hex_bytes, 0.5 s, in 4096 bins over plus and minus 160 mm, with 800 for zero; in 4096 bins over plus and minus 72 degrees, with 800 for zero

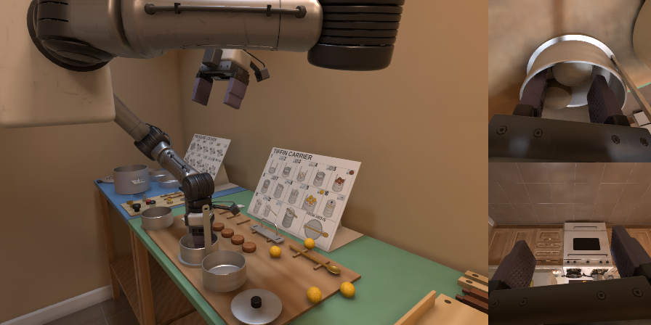R -59 -2 623, -29 93 -20, 71 7 -70, 94. L -132 415 803, 4 100 -1, -13 0 -99, 51. Base. Camera 1331, -1 21 98, 100 3 0

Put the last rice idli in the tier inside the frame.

8008008008008008000007F080148680C7FD80275E800800800
